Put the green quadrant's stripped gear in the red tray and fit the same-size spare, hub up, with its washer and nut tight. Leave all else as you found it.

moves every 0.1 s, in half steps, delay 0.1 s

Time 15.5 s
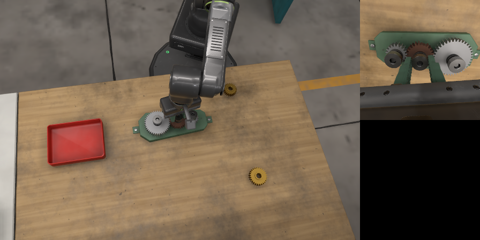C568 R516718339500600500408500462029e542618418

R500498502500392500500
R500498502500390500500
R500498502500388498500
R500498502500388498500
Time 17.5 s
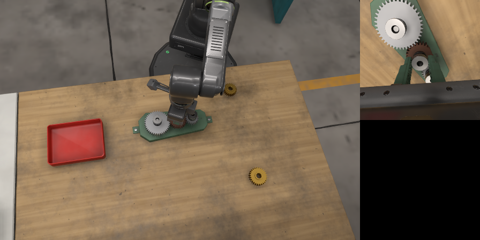C568 R516718339500600500521500598029e542618418

R498498504500388500500
R498498504500390500500
R498498504500390500500
R498498502500396500510
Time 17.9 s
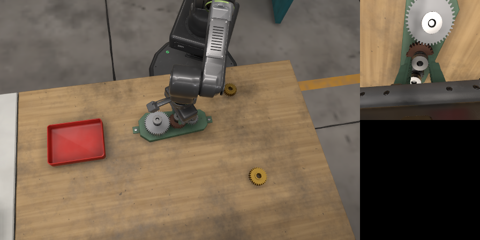C568 R516718339500600500443500582029e542618418

R498498502500432500506
R498498502500472500500
hold
hold
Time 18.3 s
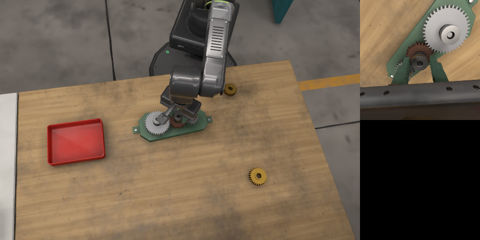C568 R516718339500600500414500552039e542618418

R500500502500500500500
hold
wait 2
R500498502500546500500
R500498502500594500500
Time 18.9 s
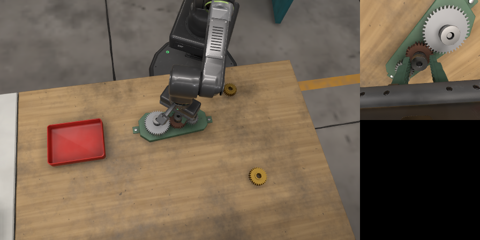C568 R515718339500600500414500551035e542618418

R500498502500612502500
R500498502500612502500
R502498502500612500500
R500498502500612500500
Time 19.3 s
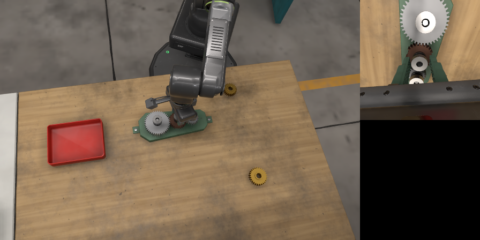C568 R516718339500600501472499596035e542618418

R500498502500612500500
R500500502500614500500
R500500502500614502500
R500498502500612502500
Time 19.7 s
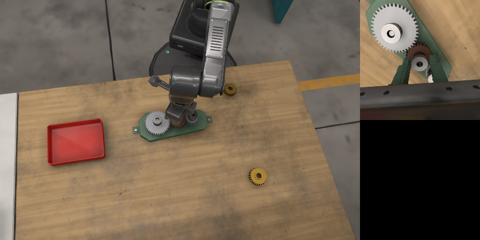C568 R516718339500600501553499585035e542618418

R500498502500612500500
R500498502498612500500
R500500502500612500500
R502498502500614500500
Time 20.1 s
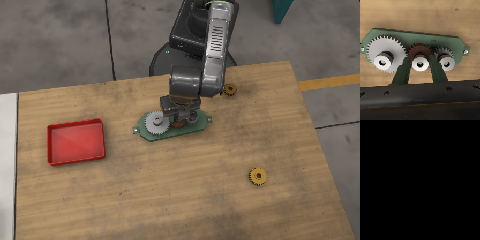C568 R515718339500600500598500517035e542618418

R500498502500614500500
R500498502500612500500
R500500502500612500500
R500500502500612502500
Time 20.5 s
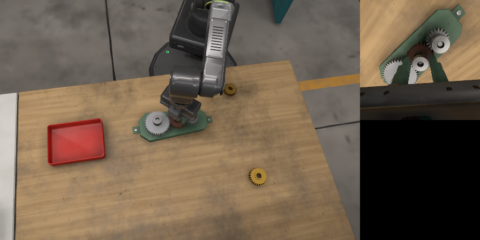C568 R516718339500600501579500438035e542618418

R500498502500612502500
R500498502498612500500
R500498502498614500500
R500498502500614500500
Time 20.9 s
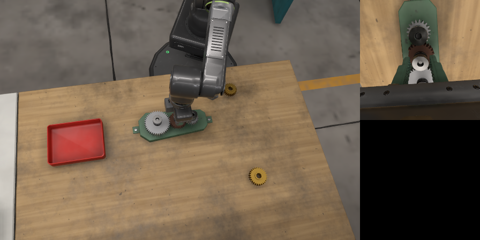C568 R516718339500600501507501400035e542618418

R500498502500612500500
R500500502500612500500
R500498502500612500500
R500498502500604502489
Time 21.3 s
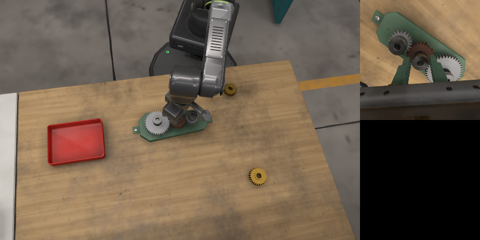C568 R516718339500600501431501428035e542618418

R500498502500564502500
hold
R500500502498500500500
R500500502498488500500
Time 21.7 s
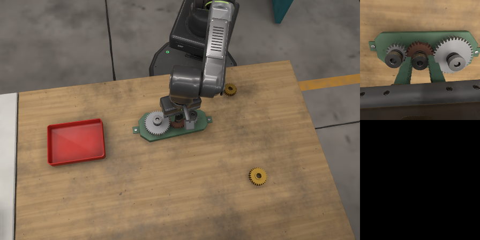C568 R516718339500600501405500470029e542618418

R500498502500450500500
R500498502500410500493
R500498502500392500504
R500498502500390500500
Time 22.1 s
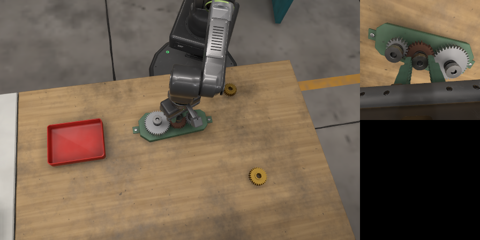C568 R516718339500600500421500438029e542618418

R502498502500388500500
R502498502502388500500
R502498504502388498500
R502498504502388498500
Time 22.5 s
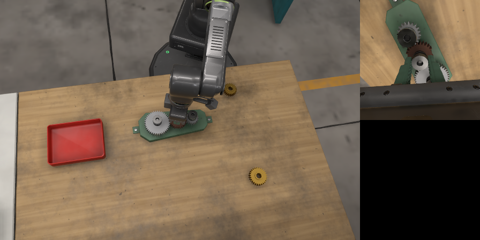C568 R515718339499600500492500400029e542618418

R502498504502388500500
R502498504500388500500
R502498504502388500500
R500498506502388500500
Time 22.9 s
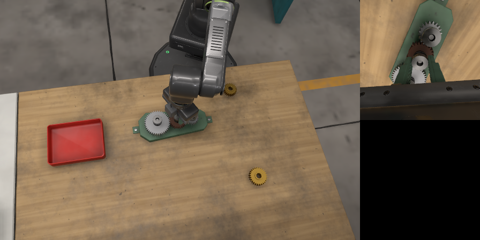C568 R515718339500600500568500427029e542618418

R500498506502388500500
R500498506502390500500
R500498506502390500500
R500498506502388500500
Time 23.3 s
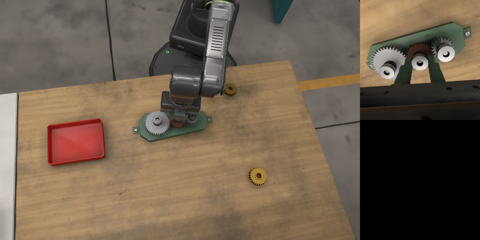C568 R516717339500600500600500501029e542618418

R500498506502388500500
R498498506502388500500
R498498506502388500500
R498498506502388500500
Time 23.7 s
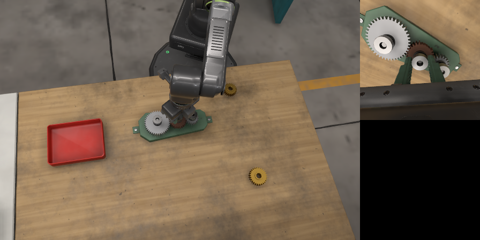C568 R516717339500600500567500574029e542618418

R498498504502388500500
R498498504502388500500
R498498504500388500500
R498498504500388500500
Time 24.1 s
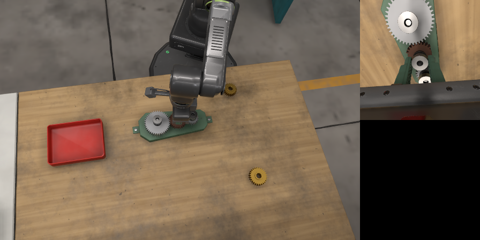C568 R516717339500600500490500600029e542618418

R498498504500390500500
R498498502500396500510
R498498502500432500507
R498498502500472500500
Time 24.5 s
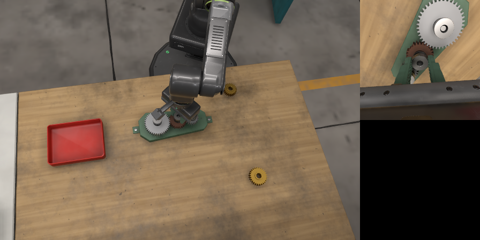C568 R516717339500600500421500562029e542618418

hold
hold
R500500502
hold
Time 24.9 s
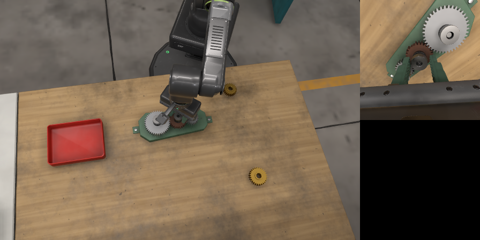C568 R516717339500600500414500552036e542618418

hold
hold
R500498502500546500500
R500498502500592500500
R500498502500612502500
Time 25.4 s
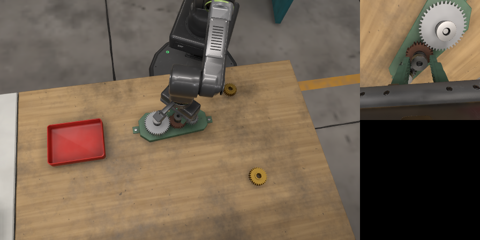C568 R516717339500600500428500570036e542618418

R500498502500612502500
R500498502500612500500
R500498502500614500500
R500500502500614500500
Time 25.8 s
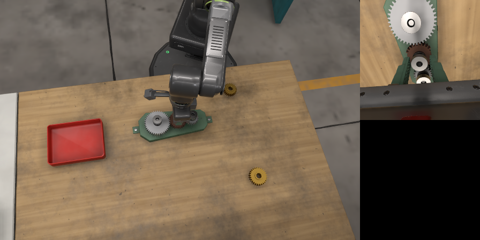C568 R516717339500600500503500600036e542618418

R500500502500612500500
R500498502500612500500
R500498502500612502500
R500498502500612502500
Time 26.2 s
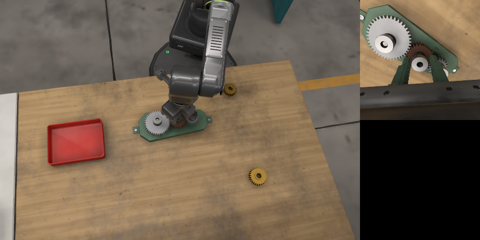C568 R516717339500600501577500564036e542618418

R500500502500612500500
R500498502498614500500
R500498502500614500500
R502498502500612500500
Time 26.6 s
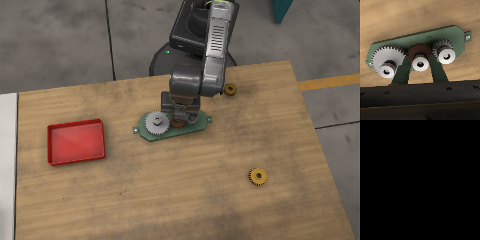C568 R516717339500600500599500486036e542618418

R500500500500612500500
R500498502500612500500
R500498502500612500500
R500498502498614502500
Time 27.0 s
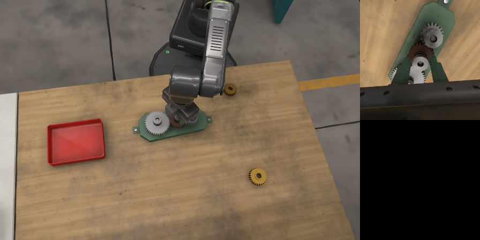C568 R516717339500600501556501417036e542618418

R500500502498614502500
R500498502500612500500
R500498502500612500500
R500500502500612500500
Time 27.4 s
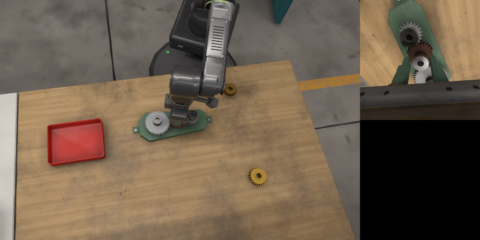C568 R516717339500600501476501403036e542618418

R500500502498612500500
R500498502498614500500
R500498502500606500489
R500498502500564500500
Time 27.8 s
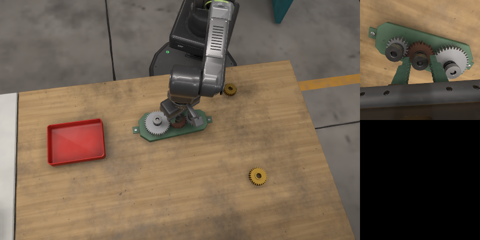C568 R516717339500600500412500453036e542618418

hold
R500498502500498500500
R500498502500488500500
R500498502500452500492
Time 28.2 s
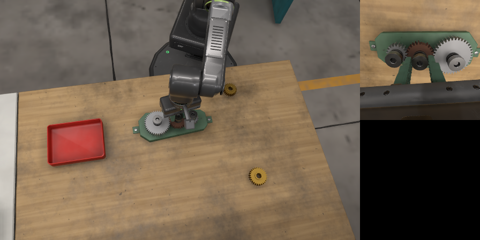C568 R516717339500600500405500468029e542618418

R500498502500410500500
R500498502500392500500
R500498502500388500500
R502498502500388500500
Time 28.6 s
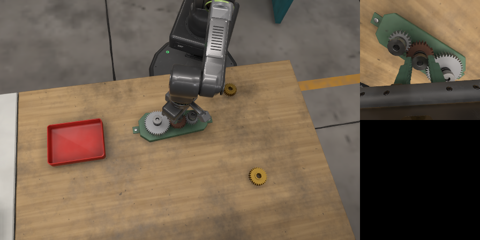C568 R515717339500600500443500418029e542618418

R502498502500388500500
R502498504500388500500
R502498504500388500500
R502498504502388500500
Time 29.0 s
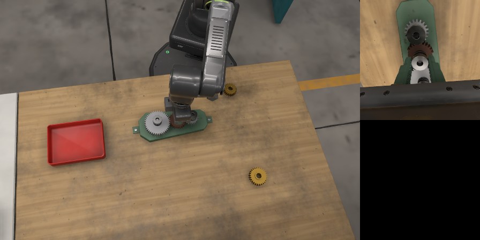C568 R515717339499600500523500403029e542618418

R502498504502388500500
R502498504502388498500
R500498506502388498500
R500498506502388500500
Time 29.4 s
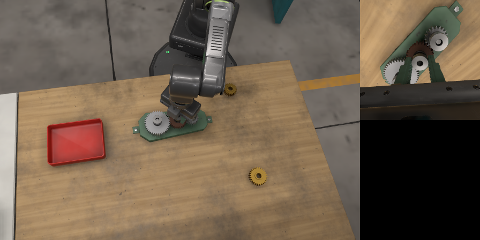C568 R516717339500600500587500451029e542618418

R500498506500390500500
R500498506500390500500
R500498506502388500500
R500498504502388500500
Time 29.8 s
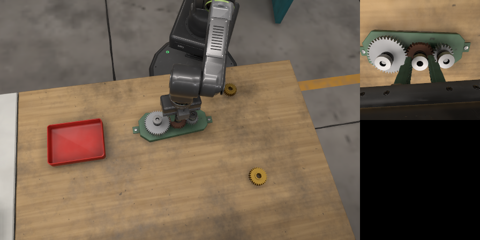C568 R516717339500600500595500531029e542618419

R500498504500388500504
R500498504500388500500
R500498504500388500500
R500498504500388500500
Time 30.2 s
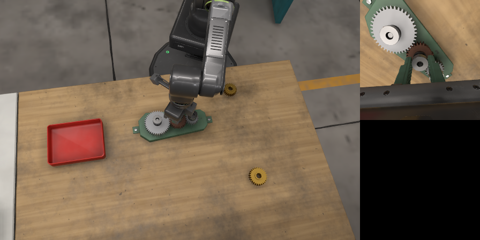C568 R516717339500600500541500591029e542618418

R500498504500388500500
R500498504500388500500
R500498504500388500500
R500498504500388500500
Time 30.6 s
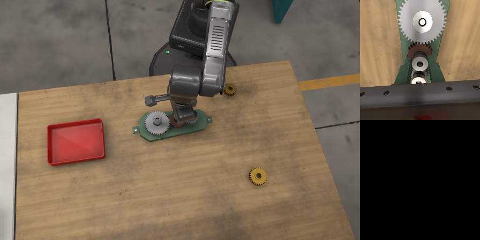C568 R516717339500600500460500592029e542618418

R500498504502396500510
R500498504500434500507
R500500502500472500500
hold
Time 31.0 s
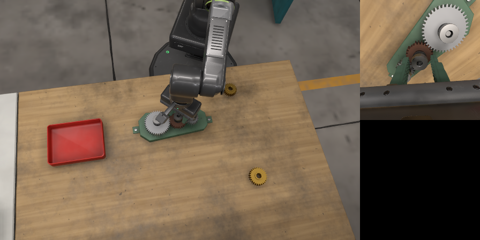C568 R516717339500600500415500553039e542618418

hold
hold
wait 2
R500498500500546500500
R500498502500594500500
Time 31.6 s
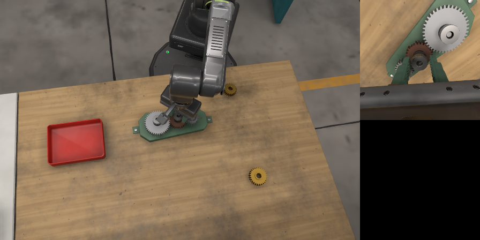C568 R516717339500600501414499551036e542618418

R500498502498612500500
R500498502498612500500
R500498502500612500500
R500498502500612500500
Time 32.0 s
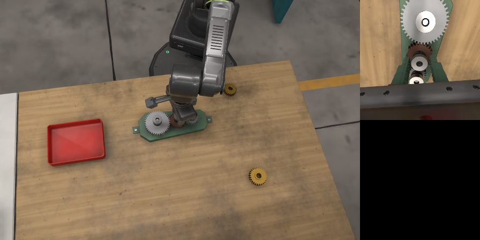C568 R516717339500600500472500596036e542618419

R500500502500614502500
R500498502500614500500
R500498502500612500500
R500498502500612500500
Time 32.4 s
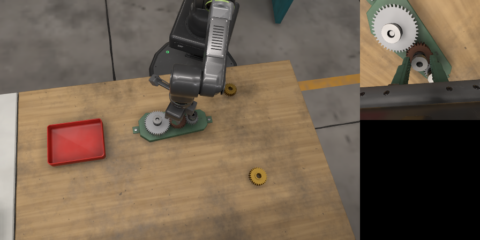C568 R516717339500600500553500585036e542618418

R500500502500612500500
R500500502500612500500
R500498502500614500500
R500498502500614500500
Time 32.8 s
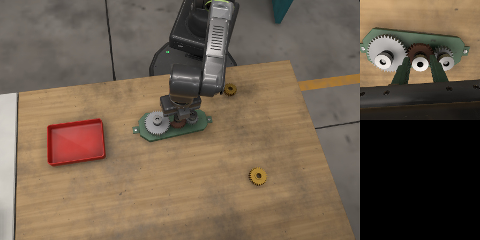C568 R516717339500600500598500518036e542618418

R500498502500612500500
R500498502500612500500
R500498502500612500500
R500500502500612500500
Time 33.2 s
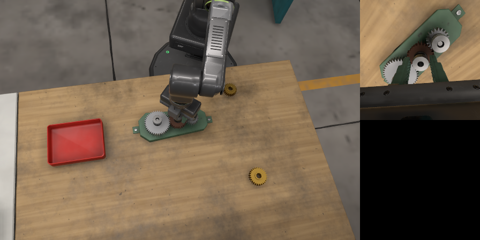C568 R516717339500600501579500438036e542618418

R500500502500612500500
R500498502500614502500
R500498502500614502500
R502498500498612500500
